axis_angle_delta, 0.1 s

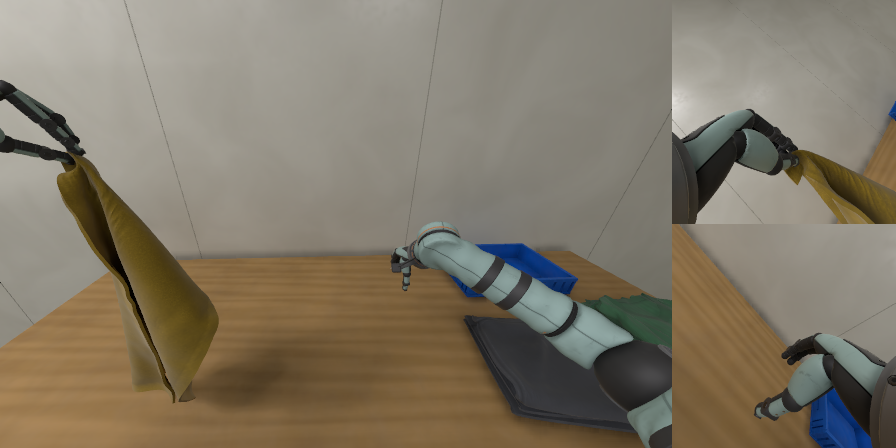R 640 -168 230, 14 2 -99, 98 10 14, 68, tips 13 -1 105, 17 80 105, 4 80 105. L 448 339 572, 61 -31 -73, -65 33 -68, 0, tips 12 -30 105, 19 -42 105, 4 -42 106. Base. Head 0 18. Camera 153 1 607, 91 0 -42, 0 -100 0

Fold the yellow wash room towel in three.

right position: 0.0 0.0 0.0; gripper: 6.8; thumb: 0.0 0.0 0.0; index: 0.0 0.0 0.0; middle: 0.0 0.0 0.0
left position: 0.0 -0.1 -0.1; thumb: 0.4 -3.1 -1.5; index: -0.4 2.1 -1.2; middle: 0.0 1.2 -0.7
base: 0.0 0.0 0.0
